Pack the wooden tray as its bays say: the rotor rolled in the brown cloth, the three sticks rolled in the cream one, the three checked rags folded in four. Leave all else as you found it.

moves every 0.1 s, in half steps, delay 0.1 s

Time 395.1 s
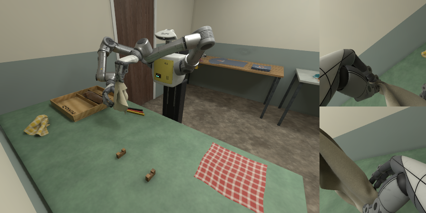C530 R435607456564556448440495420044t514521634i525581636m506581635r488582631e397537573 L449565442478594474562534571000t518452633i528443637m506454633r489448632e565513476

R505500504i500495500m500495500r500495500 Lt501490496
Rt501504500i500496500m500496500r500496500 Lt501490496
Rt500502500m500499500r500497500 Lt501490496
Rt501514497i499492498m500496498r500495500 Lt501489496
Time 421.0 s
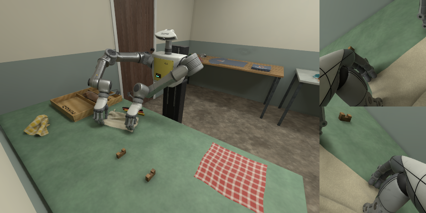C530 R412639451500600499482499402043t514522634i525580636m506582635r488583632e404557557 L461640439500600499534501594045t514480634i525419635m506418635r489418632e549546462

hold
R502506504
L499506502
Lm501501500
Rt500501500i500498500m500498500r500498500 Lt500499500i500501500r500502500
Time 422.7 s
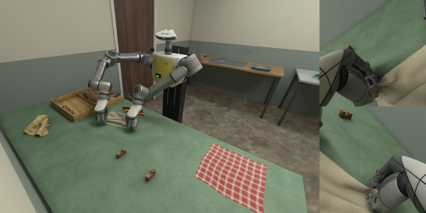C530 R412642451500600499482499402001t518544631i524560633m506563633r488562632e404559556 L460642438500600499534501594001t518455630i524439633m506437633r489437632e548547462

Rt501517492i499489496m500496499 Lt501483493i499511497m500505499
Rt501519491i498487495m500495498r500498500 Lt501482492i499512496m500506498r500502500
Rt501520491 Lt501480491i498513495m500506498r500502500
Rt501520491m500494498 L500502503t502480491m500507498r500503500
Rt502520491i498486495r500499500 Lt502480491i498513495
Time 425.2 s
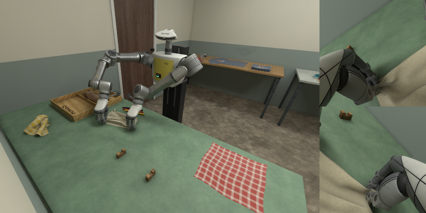C530 R412641451500600499482499402000t518545632i524560636m506558634r489554631e404559556 L461641438499600499534501594000t518455632i524440635m506440635r489445632e548547462

R502478504t503525488 L500478503t503475488i498517493
R502470507497502500500t503525488 L502472504497502500500t503475488
R501464508494502501500t503525488i499480491 L501464506496504502500t503475488r500501500
R501452511494504501500t502525488 L499452504493506502500t503475488
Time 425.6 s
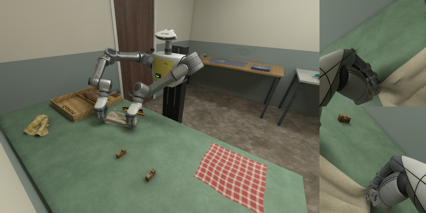C530 R412637452499600498481497402000t518546632i522560636m506557634r489553631e403556557 L461637439499600498535502594000t518455632i525440635m506442634r489445632e550544462

R503440515494508501500t502525488m500493497e503450512 L499442504493506502500t503475489e510470507
R503430520493508502500t502524488e505438516 L498432506493508502500t502475489e511464511
R503428522493508502500t502524489 L498428506493508502500t503475488m500508496e514464511
R502430524494508501500t502524489 L497430508493508502500t503475488i496518492r500501500e514468511
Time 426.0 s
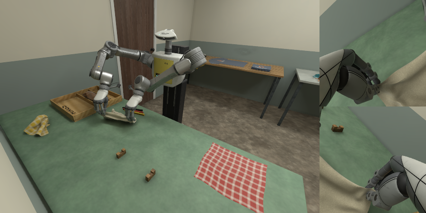C530 R413624454498600492477492403000t518547632i526559636m506558634r489553631e404544561 L460624439497600493540507591000t518454633i526440635m506442634r489446632e553538464

R503434522494508501500t502524489r500499500 L496434505495508504500t503475488m499509496e514470511
R503438522496510502500t502524488 L497438508496510502500t503475488
R504440524498510503500t502524488 L498440509496512502500t503475488
R506440525498510503500t502524488 L498438509496512502500t503475488
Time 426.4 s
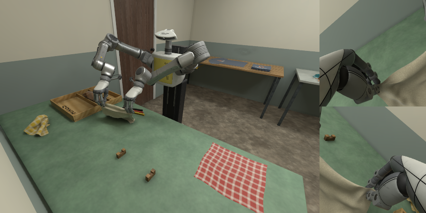C530 R413610458496599488470488405000t518547632i527560636m506558634r489553631e405531567 L459611440495599490546512588000t518454633i526440635m506443634r489447632e558531466

R506440525496508502500t502524488 L497438510496510502500t503475488
R506440528496510502500t502524488 L499442512496510502500t503475488
R505442529497510500500t502524488 L497442513496512502500t503475488e515476514
R508442529497510500500t502524488 L497442513498512503500t503475488e515474514
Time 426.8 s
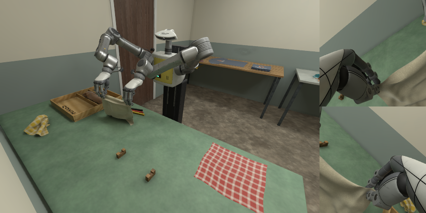C530 R414598463494599485464484408000t518547632i527560636m506558634r489552631e407520572 L459598442492599487553515584000t518454633i526440635m506443634r489447632e562526468

R507442530496510502500t502524488 L499440514498510503500t503475488e515476514
R508442532498510503500t502524488 L499440514496510502500t503475488e514480511
R510444533498510503500t502524488 L499442514496512502500t503475488e514482511
R510442533496508502500t502524488 L499444514496512502500t503475488e513482513
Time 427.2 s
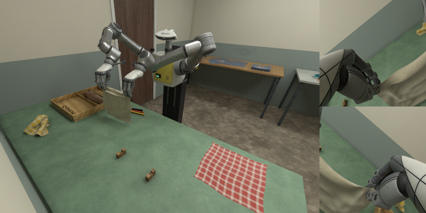C530 R415586470491598483457481412000t518547632i527560636m507558634r489552631e410511579 L458586444489598486559518579000t518454633i526440635m506443634r489447632e567520472

R509454527497506500500t502524488 L499454514496510502500t503475488e510486510
R502476517500504500500t502524488 L500476510t503475488
R501494506t502524488 Lt503475488
Rt502524488 Lt503475488
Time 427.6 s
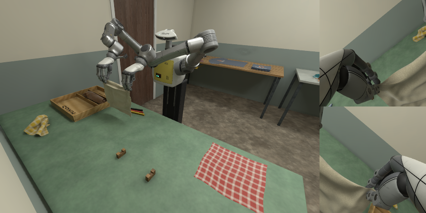C530 R416578474490598482454479414000t518547632i527560636m507558635r489552631e412505585 L458578446487598484563520575000t518454633i526440635m506443634r489447632e570517474

Rt502524488 Lt503475488
Rt502524488 Lt503475488
Rt502524488 Lt503475488
Rt502524488 L500496503t503475488
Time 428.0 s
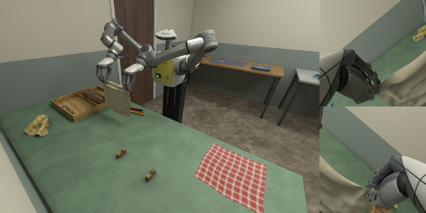C530 R416578474490598482454479414000t518547632i527560636m507558635r489552631e412505585 L458579446487598484563520575000t518454633i526440635m506443634r489447632e570517474

Rt502524488 Lt503475488
Rt502524488 Lt503475488
Rt502524488 Lt503475488
Rt502524488 Lt503475488
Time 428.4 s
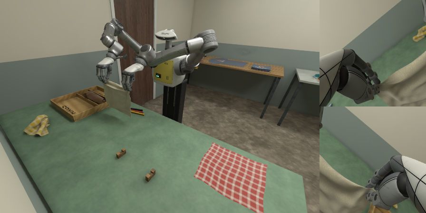C530 R416578474490598482454480414000t518547632i527560636m507558635r489552631e412505585 L458578446487598484563520575000t518454633i526440635m506443634r489447632e569517474

Rt502524488 Lt503475488
Rt502524488 Lt503475488
Rt502524488 Lt503475488
Rt502524488 Lt503475488
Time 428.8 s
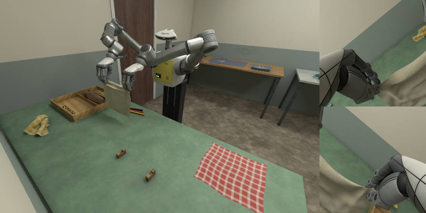C530 R416578474490598482454480414000t518547632i527560636m507558635r489552631e412505585 L458578446487598484563520575000t518454633i526440635m506443634r489447632e569517474

Rt502524488 Lt503475488
Rt502524488 Lt503475488
Rt502524488 Lt503475488
Rt502524488 Lt503475488
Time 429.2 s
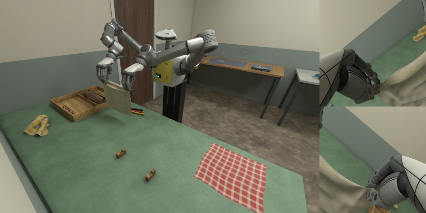C530 R416578474490598482454480414000t518547632i527560636m507558635r489552631e412505585 L458578446487598484563520575000t518454633i526440635m506443634r489447632e569517474

Rt502524488 Lt503475488
Rt502524488 Lt503475488
Rt502524488 Lt503475488
Rt502524488 Lt503475488
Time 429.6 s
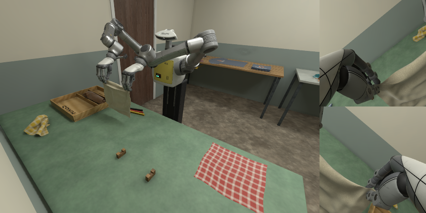C530 R416578474490598482454480414000t518547632i527560636m507558635r489552631e412505585 L458578446487598484563520575000t518454633i526440635m506443634r489447632e569517474

Rt502524488 Lt503475488
Rt502524488 Lt503475488
Rt502524488 Lt503475488
Rt502524488 Lt503475488
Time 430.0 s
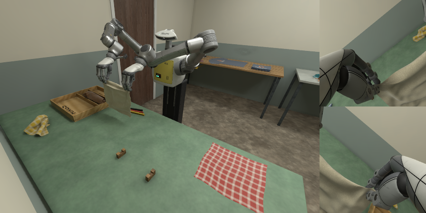C530 R416578474490598482454480414000t518547632i527560636m507558635r489552631e412505585 L458578446487598484563520575000t518454633i526440635m506443634r489447632e569517474

Rt502524488 Lt503475488
Rt502524488 Lt503475488
Rt502524488 Lt503475488
Rt502524488 Lt503475488
Rt502524488 Lt503475488
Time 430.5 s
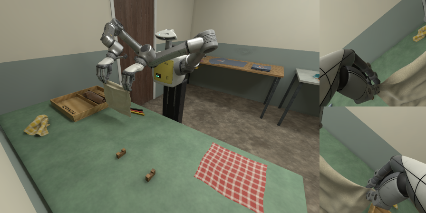C530 R416578474490598482454480414000t518547632i527560636m507558635r489552631e412505585 L458578446487598484563520575000t518454633i526440635m506443634r489447632e569517474

Rt502524488 Lt503475488
Rt502524488 Lt503475488
Rt502524488 Lt503475488
Rt502524488 Lt503475488
Rt502524488 Lt503475488
Rt502524488 Lt503475488
Rt502524488 Lt503475488
R502500504t502524488 L502500504t503475488
R509512517t502524488 L511512519t503475488
R518526532t502524488 L520528533500498500500t503475488
R520534533500498500500t502524488e504496501 L522534537t503475488
R515538527503498500500t502524488e504500495 L517536531503498500500t503475488
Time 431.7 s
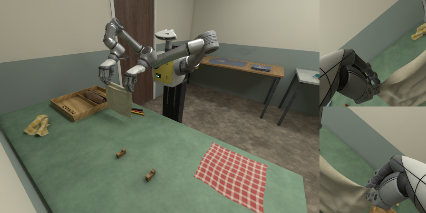C530 R419582478490598482454479414000t518547632i527560636m507558635r489552631e413504586 L460583450487598484562520575000t518454633i526440635m506443634r489447632e571518473

R508540516t502524488 L509540517504498498500t503475488
R502540507503498500500t502524488 L502540507t503475488
R495540494t502524488 L496542495501500498500t503475488
R489540484502500497500t502524488 L489542484501500498500t503475488e477518487
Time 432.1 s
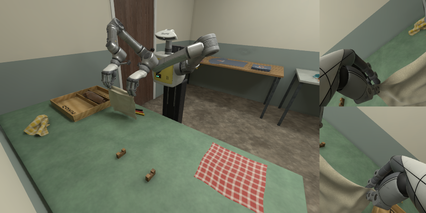C530 R420591480491598483455481413000t518547632i527560636m507558635r489552631e413504585 L462591453488598486562519576000t518454633i526440635m506443634r489447632e571521471

R486540479t502524488 L484540478501500498500t503475488
R483540477t502524488 L483536477501500498500t503475488
R482536474500500500500t502524488 L483536477501500498500t503475488
R482534474t502524488 L482536474t503475488
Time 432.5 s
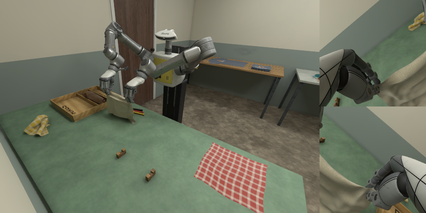C530 R417600475492599485455483412000t518547632i527560636m507558635r489552631e411510578 L459600448490599487562517577000t518454633i526440635m506443634r489447632e566525469

R482536474503500500500t502524488 L482534471500500500500t503475488
R479536471t502524488 L480534470501500498500t503475488
R478536470t502524488 L478534470t503475488
R476534469500500500500t502524488 L476534469t503475488e467526490
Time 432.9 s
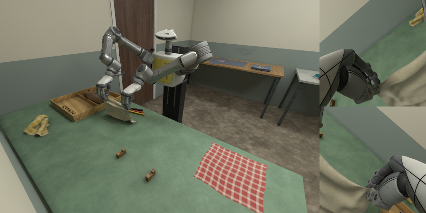C530 R413608468493599487455485412000t518547632i527560636m507558635r489552631e410518572 L455608441491599488562515577000t518454633i526440635m506443634r489447632e561531466

R477534467t502524488 L477532467502500501500t503475488e466524492
R477534467t502524488 L478534466t503475488
R476532466500500500500t502524488 L478534466500500500500t503475488
R476532466501500498500t502524488 L476532466t503475488
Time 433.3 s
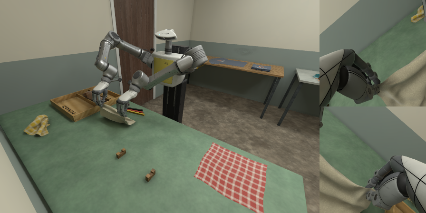C530 R408616460493599488455486412000t518547632i527560636m507558635r489552631e409526566 L450616433491599490562514577000t518454633i526440635m506443634r489447632e555536464

R476532466t502524488 L476530466500500500500t503475488
R477532467t502524488 L476530466t503475488
R477528467500500500500t502524488 L477528467500500500500t503475488
R479528469t502524488 L479528469501500498500t503475488e459524501
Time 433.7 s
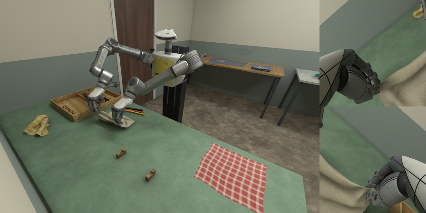C530 R402623453494599489455487412000t518547632i527560636m507558635r489552631e408537560 L444623425492599490562513577000t518454633i526440635m506443634r489447632e548542463

R478528470t502524488 L479526471t503475488e459526501
R481526473498500499500t502524488 L479524471500500500500t503475488e463526502
R481522475t502524488 L482522471500500500500t503475488
R483522477500500500500t502524488 L484522475t503475488
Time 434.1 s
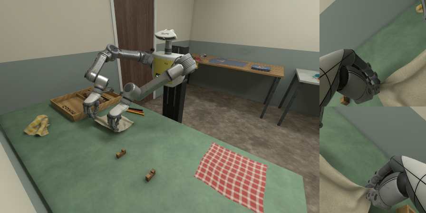C530 R398629446495599490455489412000t518547632i527560636m507558635r489552631e408548555 L440629418493599492563511577000t518454633i526440635m506443634r489447632e541546463

R484522478t502524488 L486520479500500500500t503475488
R487520480501500498500t502524488 L486520482t503475488
R486516482t502524488 L486516482501500498500t503475488
R489516484500500500500t502524488 L489514484t503475488
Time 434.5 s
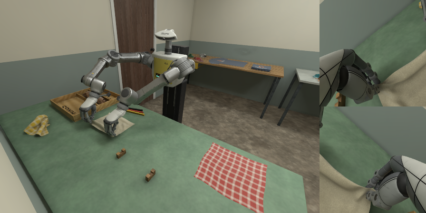C530 R394634440496600492455491411000t518547632i527560636m507558635r489552631e409559551 L436634413494600493563510577000t518454633i526440635m506443634r489447632e536551463

R492514491500500500500t502524488 L491512488t503475488
R496512495501500498500t502524488 L495512494501500498500t503475488
R499510502t502524488 L500510500t503475488
R505510506t502524488 L502510507501500498500t503475488
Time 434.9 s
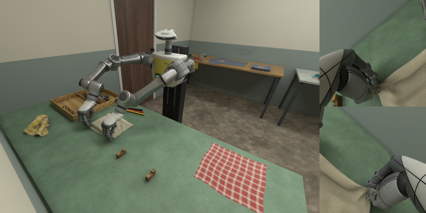C530 R393637438496600493455492411000t518547632i527560636m507558635r489552631e411566549 L435637410495600494563508577000t518454633i526440635m506443634r489447632e532554464

R509510512500500500500t502524488 L507510513t503475488
R511508519t502524488 L511508519t503475488
R508504516503500500500t502524488 L510506513t503475488
Rt502524488 Lt503475488
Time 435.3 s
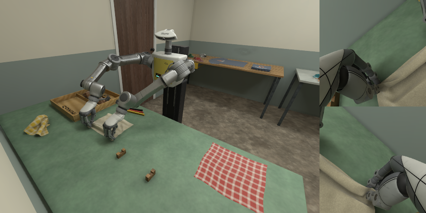C530 R394640440496600493455492411000t518547632i527560636m507558635r489552631e411566549 L436640413495600494563507577000t518454633i526440635m506443634r489447632e533555463

Rt502524488 L500500503501500498500t503475488
Rt502524488 L500498503t503475488
Rt502524488 Lt503475488
Rt502524488 Lt503475488
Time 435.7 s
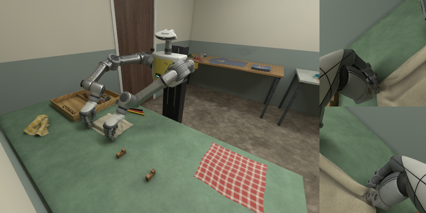C530 R394640440497600494455494411000t518547632i527560636m507558635r489552631e411565549 L436640413496600495563506577000t518454633i526440635m506443634r489447632e532555463

Rt502524488 Lt503475488
Rt502524488 Lt503475488
Rt502524488 L502498504t503475488
Rt502524488 Lt503475488
Rt502524488 Lt503475488
Rt502524488 Lt503475488
Rt502524488 Lt503475488
Rt502522490i495482493m499493497r500501501 Lt502478489i496516493m500506497r500499500
Rt500508496i497493496m500501499r500508501 Lt500491496i498506497m501498499r500492500
Rt498490500i499508499m500510500r500516500 Lt498509501i499494500m501489501r500487500
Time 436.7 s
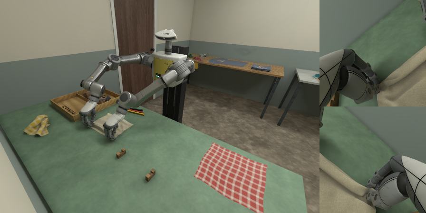C530 R394640440497600494455494411000t518547632i526560636m506558635r489553632e411565549 L436640413496600495563506577000t518454633i525440635m506443634r489446632e533555463

Rt497483502i499514500m500513501 Lt497517502i500489500m501487501r500485500
R502496504t497480503i499513500m500513501 Lt497519502i500488500m500487501r500489500
Rt498490502i500506500m500506501r500506500 Lt498510501i500493500m500494500r500493500
hold
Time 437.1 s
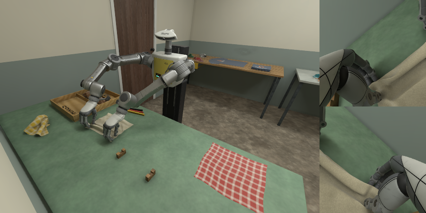C530 R394640440497600494455493411027t515529634i525573635m506572635r489569631e411565549 L436640413496600495563506577027t515471634i525428635m507428635r489429632e533555463

Ri500499500m500499500r500503500 Lt500499500
hold
hold
R502464504 L502464501e492480507
R501436506t500499500i500501500m500501500r500501500 L502436504500498500500t500499500i500501500m500501500r500502500e497460510
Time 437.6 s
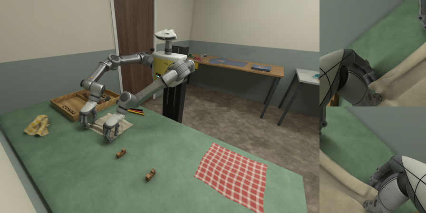C530 R394640440497600494455494411027t515529635i525572635m506572635r488572631e411565549 L436640413496600495563506577028t515471634i525427635m507427635r489427632e533555463

R501436511 L507442510500492500500t500498500i500500501m500501500r500503500e498466509
R503458515r500501500 L512474517500486500500t501492498i500503499m500502499r500505500
R501474521t500499500i500501500m500502500r500502500 L520494526501484498500t500498500i500502500m500502500r500502500
R500478530m500501500r500501500 L532498537502482497500t500498499i500502499m500501500r500502500
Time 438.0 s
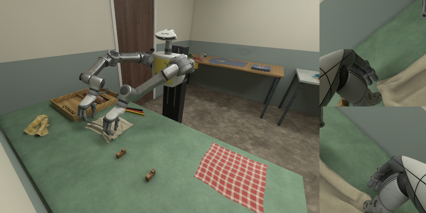C530 R394629442497600494455493411029t515528635i525573635m506573635r488573631e409558552 L438630415496600495559507581023t516468634i525428635m507428635r489430632e534548465

R499480540t500498500i500502500m500502500r500502500e483468522 L545496550503482500500t500491498i499506499m500502500
R501478548t500499500i500501500m500501500r500501500 L552494560503482500500t500500501i500501501r500502500
R501482554501500498500t500498500i500502500m500502500r500502500 L560494566502482497500t500501501i500502501m500504500e533474500
R499486557t500499500i500501500m500501500r500501500 L563498572502482497500t499502500i500499500m500501500r500503500e532474502
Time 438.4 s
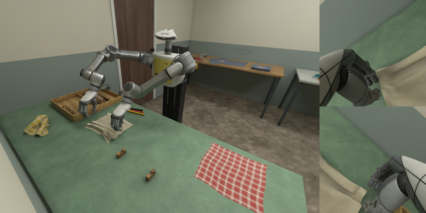C530 R394625449497600494455493411032t515527635i525575635m506575635r488576631e405548558 L446630424497600496547505588014t517462633i524433635m507431635r489432632e542544464

R498488559t500497500i500503500m500503500r500503500 L565498576504482498500t501489497i500507498m500503500e534478501
R498488562t500499500i500501500m500501500r500501500 L566498578504482498500t500499500i501503500r500503500e532482502
R501486561503500500500t500497500i500503500m500502500r500503500 L567500580502482497500t500500502i501502501m500504501e526484502
R498486562t500499500i500501500r500501500 L566500578502482497500t499502502i500502501m500504501r500503500e520484503
